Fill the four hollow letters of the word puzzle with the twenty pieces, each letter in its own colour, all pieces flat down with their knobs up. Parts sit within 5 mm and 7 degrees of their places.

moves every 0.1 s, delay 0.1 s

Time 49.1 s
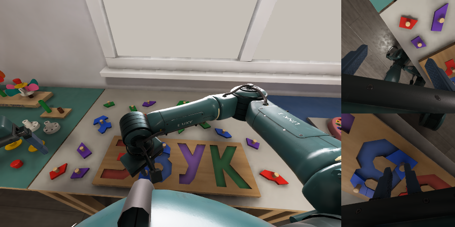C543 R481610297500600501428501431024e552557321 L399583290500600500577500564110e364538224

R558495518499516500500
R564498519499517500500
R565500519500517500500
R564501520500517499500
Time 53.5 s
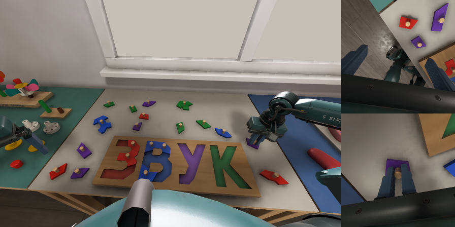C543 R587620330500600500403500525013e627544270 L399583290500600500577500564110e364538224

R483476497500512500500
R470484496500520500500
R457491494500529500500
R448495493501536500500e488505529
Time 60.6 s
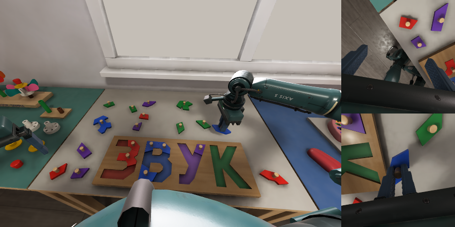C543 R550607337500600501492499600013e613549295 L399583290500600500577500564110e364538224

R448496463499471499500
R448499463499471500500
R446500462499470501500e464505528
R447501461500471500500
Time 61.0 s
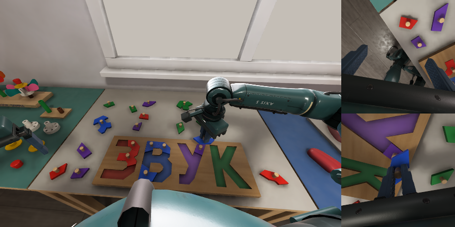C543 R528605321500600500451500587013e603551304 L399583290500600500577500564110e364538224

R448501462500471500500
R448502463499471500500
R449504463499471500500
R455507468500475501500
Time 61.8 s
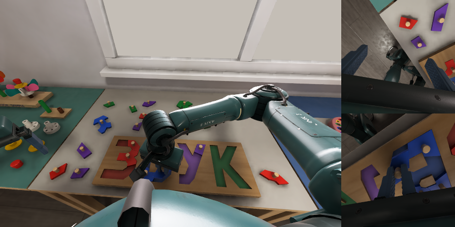C543 R492610295500600500407500536013e563557320 L399583290500600500577500564110e364538224

R500510500
R500506501
hold
hold
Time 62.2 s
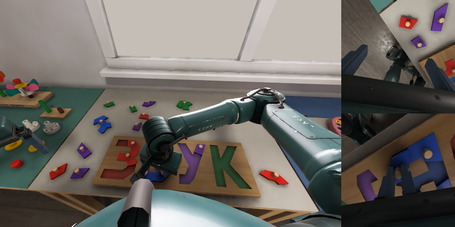C543 R492614295500600500407500536013e563560320 L399583290500600500577500564110e364538224

R500500500500499500500
hold
hold
R501501500
R501502500500499500500
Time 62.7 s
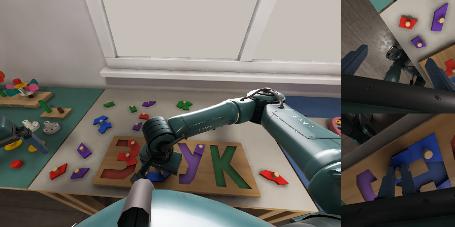C543 R492614295500600500406500535013e563560320 L399583290500600500577500564110e364538224

R500504499
R500505500
R500507500
R500508500
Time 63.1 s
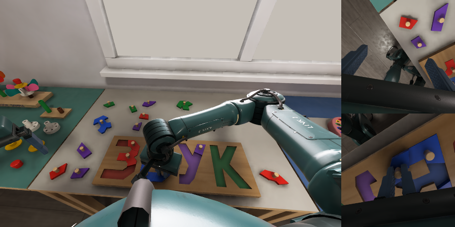C543 R492616295500600500406500534013e563560320 L399583290500600500577500564110e364538224

hold
R500501500
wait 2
R500500500500500500511
hold
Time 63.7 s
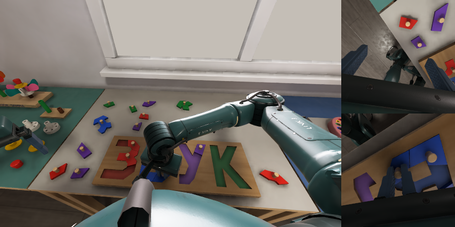C543 R492618295500600500406500534013e563561319 L399583290500600500577500564110e364538224

hold
hold
R500494500
R501482500
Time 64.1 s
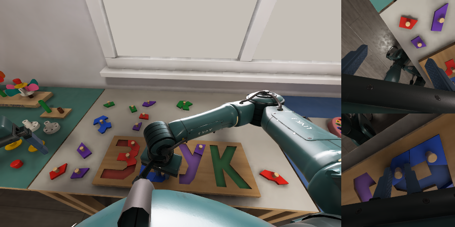C543 R492618295500600500406500534024e563561319 L399583290500600500577500564110e364538224

R508476503500502500500
R520479506500506500500
R535485511500511500500
R551492515500516500500
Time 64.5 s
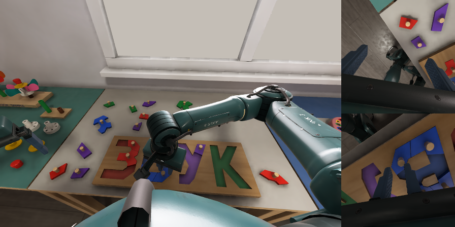C543 R496610297500600500407500538024e568557320 L399583290500600500577500564110e364538224

R561497516500519500500
R565499514500520500500
R566500512500520500500
R566501508499520500500
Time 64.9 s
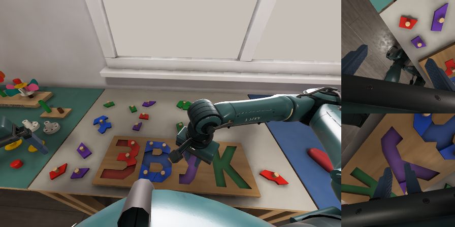C543 R520607303499600501420499561024e595553309 L399583290500600500577500564110e364538224

R566500503499520499500
R566500499500520499500
R566500494500520499500
R566500490500521500500
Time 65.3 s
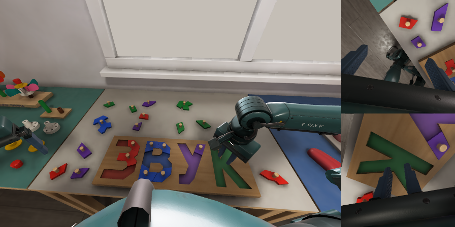C543 R549607305500600500442500581024e621547284 L399583290500600500577500564110e364538224

R566502486500520500500
R565504483500520499500e513476422
R556508484500517499500e503481438
R542512487500513500500e499486456
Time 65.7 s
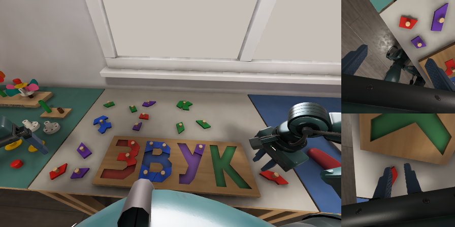C543 R577608299500600500469500595024e631536250 L399583290500600500577500564110e364538224

R527513491499508500500e498493477
R513511496500504499500
R504507499
hold
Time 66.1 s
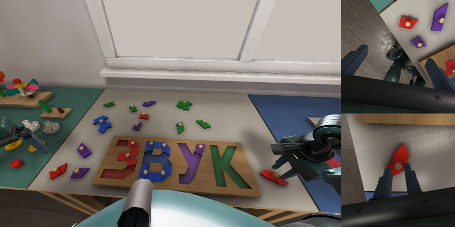C543 R589613295500600500482500598024e631532238 L399583290500600500577500564110e364538224

hold
R500500500
hold
R500502500
R500506500
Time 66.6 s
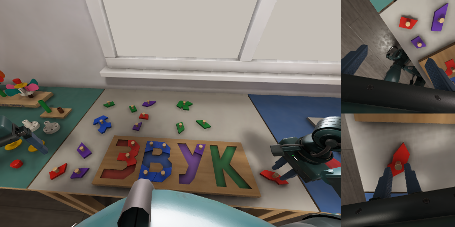C543 R590614295500600500482500598024e631532238 L399583290500600500577500564110e364538224

R500511500
R500515501
R500515501
R500510500
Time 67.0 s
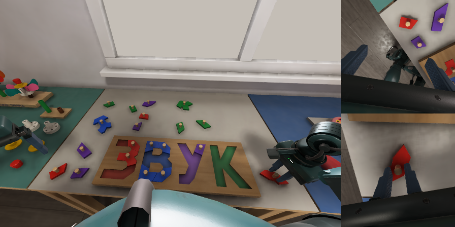C543 R590619295500600500482500598024e631533240 L399583290500600500577500564110e364538224

hold
R500501500
hold
hold
R500501500500500500476
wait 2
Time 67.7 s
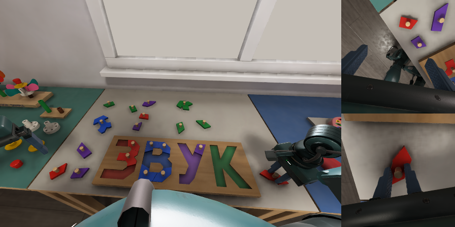C543 R590621295500600500482500598024e631533242 L399583290500600500577500564110e364538224

hold
hold
hold
R500492500
R499477500500501500500
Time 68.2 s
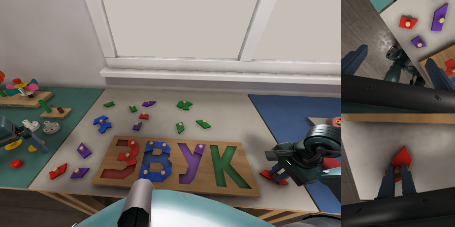C543 R590621295500600500482500598013e631533242 L399583290500600500577500564110e364538224

R491468502500504500500
R479470505500510500500
R463477510500517501500
R448485514500524501500
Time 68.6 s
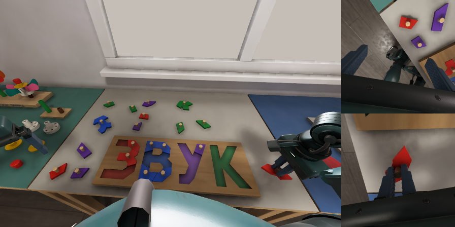C543 R585609296500600500489500599013e631533241 L399583290500600500577500564110e364538224

R437491515500529500500
R432496515500532500500
R431499513500533501500e467523586
R432500511500533501500e457518580
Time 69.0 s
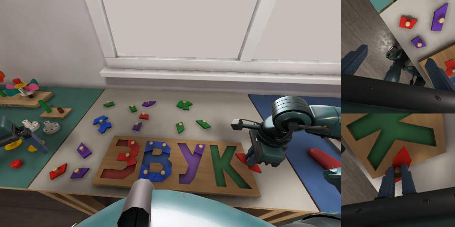C543 R560605302501600500529500596013e627543270 L399583290500600500577500564110e364538224

R431500509501533501500e446517574
R430500506501532501500e439516565
R431500503501532501500
R432500500500532501500
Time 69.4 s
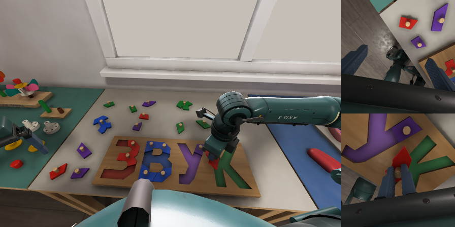C543 R531605306501600500570500571013e605550302 L399583290500600500577500564110e364538224

R430500497500533501500
R431500495500532501500
R430500492500532501500
R431500490500532501500
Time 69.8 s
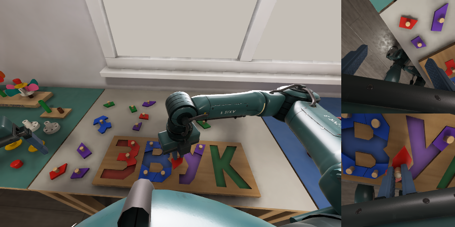C543 R501605306501600499595499531013e574556318 L399583290500600500577500564110e364538224

R431501488501532501500
R433503487501531501500
R441507487500528501500
R456511490500521501500
